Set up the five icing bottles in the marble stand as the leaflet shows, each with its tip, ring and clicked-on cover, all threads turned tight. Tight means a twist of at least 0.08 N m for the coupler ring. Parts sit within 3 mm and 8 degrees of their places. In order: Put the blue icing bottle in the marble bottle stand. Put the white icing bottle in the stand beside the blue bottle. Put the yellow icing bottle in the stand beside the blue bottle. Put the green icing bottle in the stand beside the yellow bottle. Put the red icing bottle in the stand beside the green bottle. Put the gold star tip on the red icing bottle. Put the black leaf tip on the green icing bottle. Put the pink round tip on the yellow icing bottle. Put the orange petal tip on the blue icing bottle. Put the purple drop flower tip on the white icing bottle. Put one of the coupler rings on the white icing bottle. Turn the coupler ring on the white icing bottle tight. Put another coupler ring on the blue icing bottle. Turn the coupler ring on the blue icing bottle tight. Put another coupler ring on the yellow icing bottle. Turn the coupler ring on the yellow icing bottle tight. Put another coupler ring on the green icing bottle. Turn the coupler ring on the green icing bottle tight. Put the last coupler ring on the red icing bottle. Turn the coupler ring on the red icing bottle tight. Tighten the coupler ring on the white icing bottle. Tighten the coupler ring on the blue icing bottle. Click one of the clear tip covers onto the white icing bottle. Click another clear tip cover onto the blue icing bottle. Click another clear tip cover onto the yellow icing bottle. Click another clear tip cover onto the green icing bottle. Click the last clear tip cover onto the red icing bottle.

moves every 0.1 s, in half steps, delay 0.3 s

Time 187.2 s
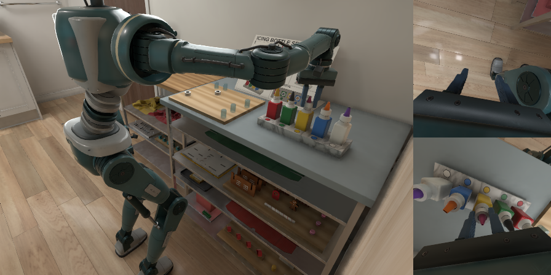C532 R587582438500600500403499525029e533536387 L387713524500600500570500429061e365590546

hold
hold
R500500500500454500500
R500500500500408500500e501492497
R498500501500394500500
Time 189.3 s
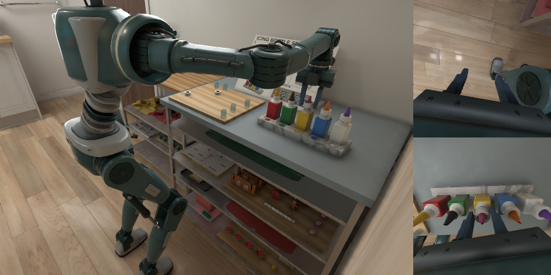C532 R587582438499600500587501451036e533535386 L387713524500600500570500429061e365590546

R500500500501392502500
R500500500502394499500
R500500500500394500500
R500500500500392500500
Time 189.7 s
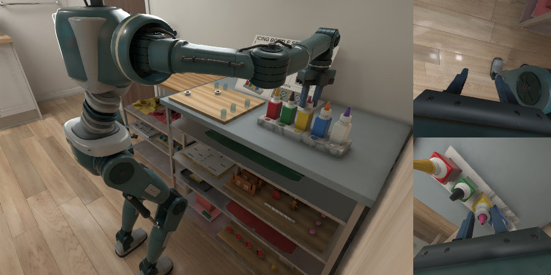C532 R587582438499600500595501531036e533535386 L387714524500600500570500429061e365590546

R501500502501392502500
R500500500501394502500
R500500500500398500500
R500500500500420500500
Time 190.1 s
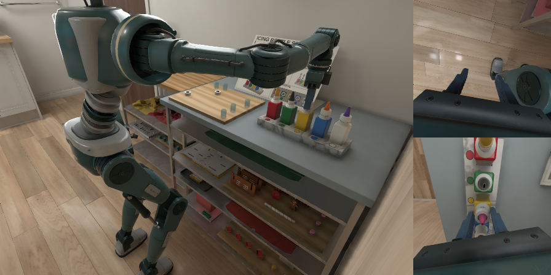C532 R587582438500600500542500591036e533535386 L387713524500600500570500429061e365590546

R500500500500444500500
R500500500500472500500
hold
hold
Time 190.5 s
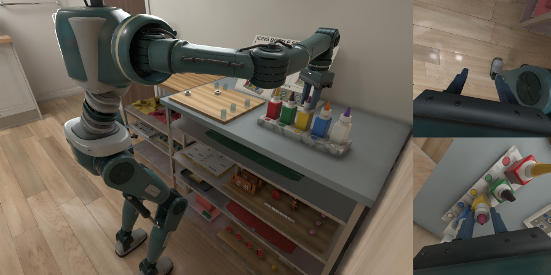C532 R587582438500600500471500596036e533535386 L387713524500600500570500429061e365590546

R500500500500500500488
hold
hold
hold
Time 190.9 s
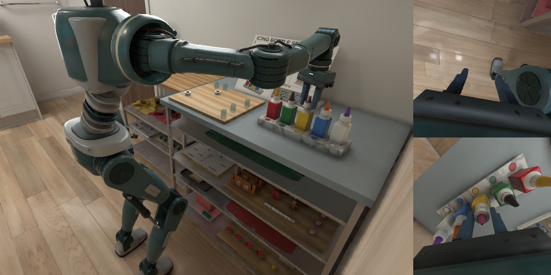C532 R587582438500600500459500591036e533535386 L387713524500600500570500429061e365590546

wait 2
R500500500500546500500e502494499
R500500500500592500500
R500500500500606500500
R500500500500606500500
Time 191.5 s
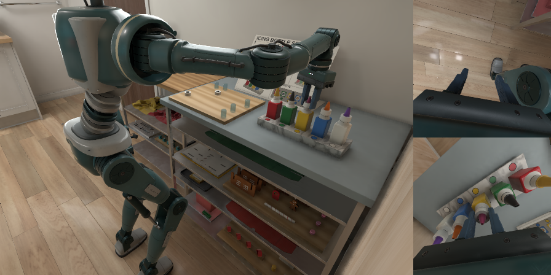C532 R587582438500600500459500591029e533535386 L387713524500600500570500429061e365590546

R500500500498608501500
R500500500498606501500
R499500498499608498500
R499502498499608498500
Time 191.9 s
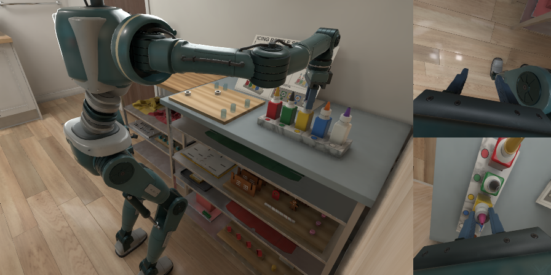C532 R587582438500600501532499595029e533535386 L387714524500600500570500429061e365590546

R500500500500608500500e502494499
R500500500498608501500
R500500500498608501500
R499500498500608500500
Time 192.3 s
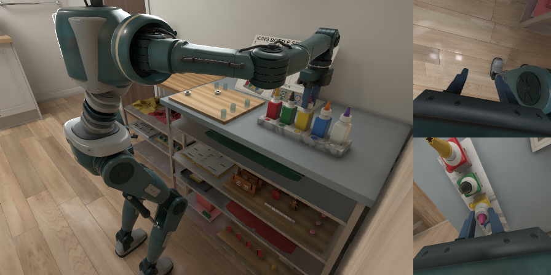C532 R587582438500600501591500541029e533535386 L387713524500600500570500429061e365590546

R499500498499608498500
R500502500499606498500
R500502500498606501500
R500502500498608501500
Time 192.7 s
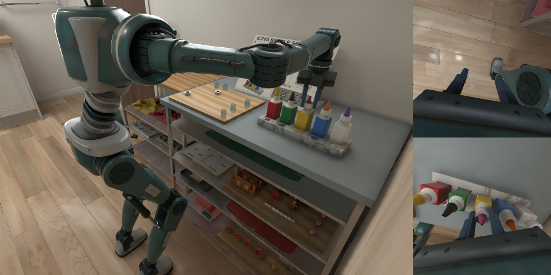C532 R587582438499600501587501451029e533535386 L387714524500600500570500429061e365590546

R500502500497608499500
R499500498499606498500e501496497
R499500498499608498500
R500502500498606501500
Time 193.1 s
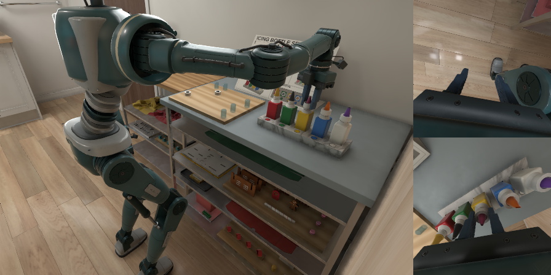C532 R587582438499600501533501406029e533535387 L387714524500600500570500429061e365590546

R500502500498608501500
R497500499498608501500
R499500498498606501500
R500502500498606501500
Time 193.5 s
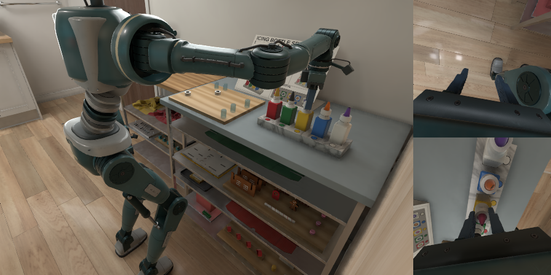C532 R587582438500600501455501411029e533535386 L387714524500600500570500429061e365590546

R498500501498608501500e499494498
R498500501500604500500
R500500500500580500500
R500500500498556501510
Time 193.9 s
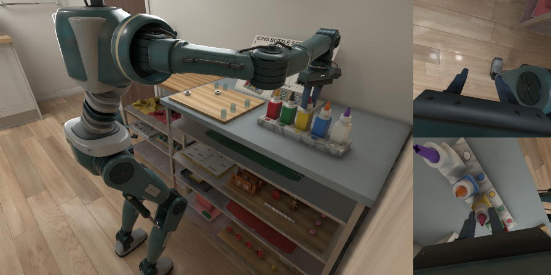C532 R587582438500600501404500472029e533536386 L387714524500600500570500429061e365590546

R500500500498528501507
R500500500500508500500
hold
hold
